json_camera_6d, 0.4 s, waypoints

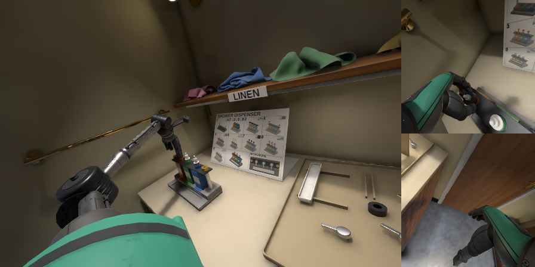R 451 268 -94, 27 92 27, 88 -35 33, 96, tips 15 -12 123, 21 106 124, 4 106 125, -13 107 122, -28 104 102. L -107 104 765, 28 93 25, 17 21 -96, 26, tips 15 -26 124, 24 -67 125, 6 -68 125, -10 -41 58, -21 -40 53. Base. Head 67 9. Camera 438, -27 -92 -27
{"right": {"position": [0.451, 0.268, -0.094], "rotation": [-0.399, -0.150, 0.905, 0.876, -0.354, 0.328], "gripper": 0.096, "thumb": [0.015, -0.012, 0.123], "index": [0.021, 0.106, 0.124], "middle": [0.004, 0.106, 0.125], "ring": [-0.013, 0.107, 0.122], "little": [-0.028, 0.104, 0.102]}, "left": {"position": [-0.107, 0.104, 0.765], "rotation": [0.945, -0.312, 0.101, 0.173, 0.213, -0.962], "gripper": 0.026, "thumb": [0.015, -0.026, 0.124], "index": [0.024, -0.067, 0.125], "middle": [0.006, -0.068, 0.125], "ring": [-0.010, -0.041, 0.058], "little": [-0.021, -0.040, 0.053]}, "base": [0.000, 0.000, 0.000], "head": [1.169, 0.166]}

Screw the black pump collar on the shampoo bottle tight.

{"right": {"position": [0.451, 0.268, -0.094], "rotation": [-0.399, -0.149, 0.905, 0.876, -0.354, 0.328], "gripper": 0.096, "thumb": [0.015, -0.012, 0.123], "index": [0.021, 0.106, 0.124], "middle": [0.004, 0.106, 0.125], "ring": [-0.013, 0.107, 0.122], "little": [-0.028, 0.104, 0.102]}, "left": {"position": [-0.108, 0.102, 0.766], "rotation": [0.736, -0.037, -0.676, -0.615, 0.381, -0.691], "gripper": 0.011, "thumb": [0.016, -0.042, 0.120], "index": [0.023, -0.059, 0.123], "middle": [0.006, -0.061, 0.122], "ring": [-0.010, -0.041, 0.057], "little": [-0.021, -0.041, 0.052]}, "base": [0.000, 0.000, 0.000], "head": [1.168, 0.166]}
